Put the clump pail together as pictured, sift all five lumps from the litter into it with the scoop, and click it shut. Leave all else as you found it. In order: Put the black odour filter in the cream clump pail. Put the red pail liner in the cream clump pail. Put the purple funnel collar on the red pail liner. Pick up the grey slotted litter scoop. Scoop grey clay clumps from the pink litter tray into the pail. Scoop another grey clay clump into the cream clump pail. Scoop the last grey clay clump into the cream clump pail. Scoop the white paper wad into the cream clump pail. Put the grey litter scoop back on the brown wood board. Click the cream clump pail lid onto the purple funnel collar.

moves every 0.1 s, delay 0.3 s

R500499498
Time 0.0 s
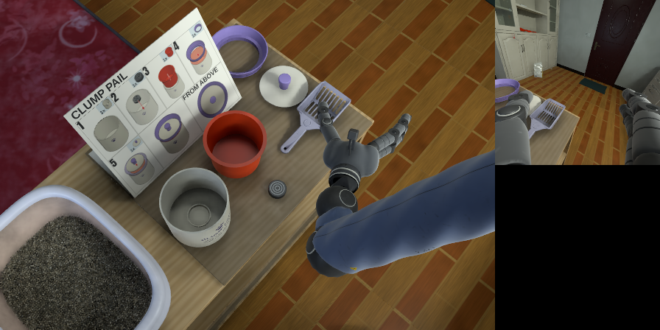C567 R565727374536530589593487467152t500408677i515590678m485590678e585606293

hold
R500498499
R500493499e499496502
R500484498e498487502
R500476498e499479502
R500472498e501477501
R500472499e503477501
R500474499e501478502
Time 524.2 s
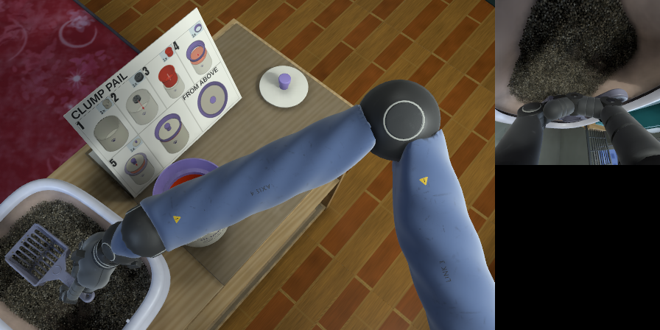C567 R406759295444582492496488401000t500498664i515474619m485532679e555651328

R497480508488506487500e483497492
R497481508488506487500e481501492
R497482508487505487500e478502491
R497482508487505487500
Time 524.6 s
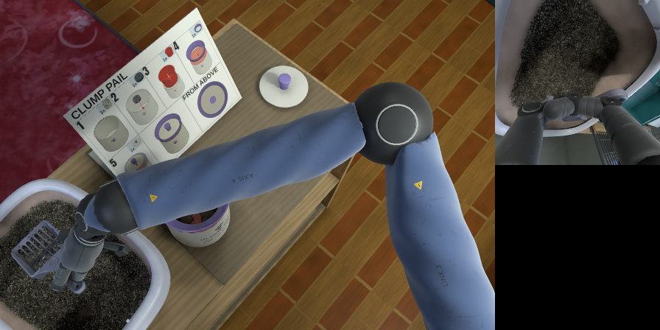C567 R405752298456588481486473405000t500498664i515474619m485532679e551648326

R497481508487505487500
R497482507488505486500
R497483507488505486500
R497484507488505487500
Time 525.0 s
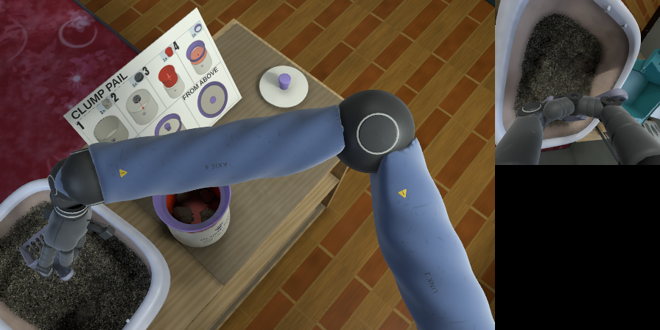C567 R404744302472590466471458414000t500498664i515474619m485532679e542648321

R497489507489505489500
R497496505492504491500
R497511502496502495500
R497523500500501499500
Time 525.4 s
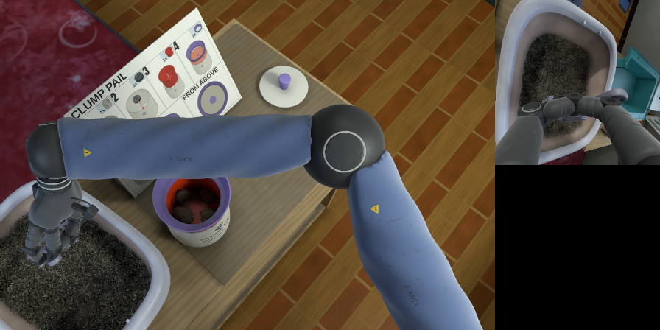C567 R403738306485586452456450425000t500498664i515474619m485532679e530649316

R498531499503501501500
R499530498505500503500
R499527496507500505500
R499525495508500506500e512511513
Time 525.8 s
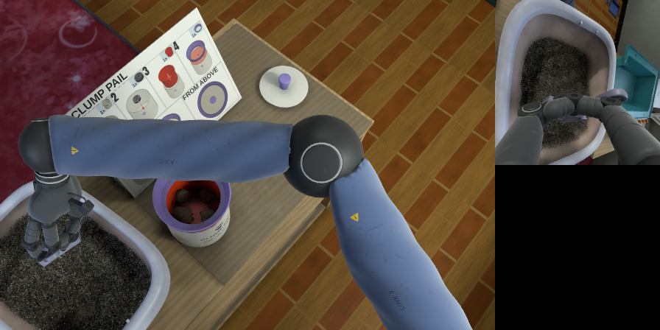C567 R402745307487585450453450427000t500498664i515474619m485532679e526652315

R499523495508501507500e512509512
R499523494509501507500e511510511
R499524494510500508500e511510511
R497524494511500509500
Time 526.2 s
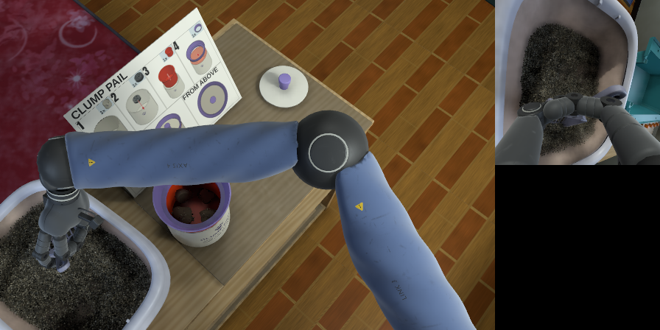C567 R402757306482589458456454423000t500498664i515474619m485532679e530658320

R496523495513501510500
R495522495514501510500
R494520496514500510500
R494518498513500510500
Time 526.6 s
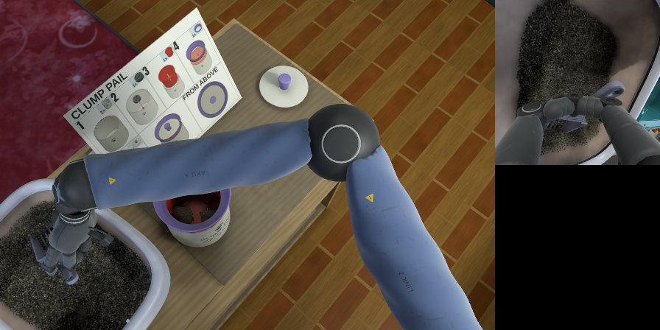C567 R400769304470592474461463416000t500498664i515474619m485532679e536661325

R496513497514500511500
R500508495515501511500e506498502
R501506494515501512500e505497501
R500508495515500512500e502500501
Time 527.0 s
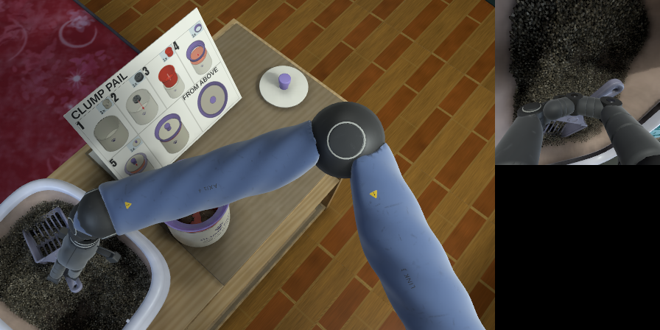C567 R398776304459590489465473410000t500498664i515474619m485532679e538662326

R499511497515500511500
R498512498516500511500
R497509499516500512500
R496504500515500511500
